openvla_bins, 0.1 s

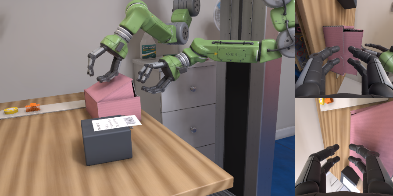R -173 -78 909, -55 83 -3, 73 51 46, 23, tips 18 -19 147, 18 20 147, -18 20 146, -18 -19 146. L -10 -50 948, -82 52 -23, -42 -83 -37, 20, tips 18 18 147, 18 -18 147, -18 -18 147, -18 18 146. Base. Camera 310, -5 -96 -27

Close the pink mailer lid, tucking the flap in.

138 127 132 132 130 120 45 128 128 128 128 128 128 128 128 128 128 128 128 132 128 123 125 127 134 40 128 128 128 128 128 128 128 128 128 128 128 128 128 128 128
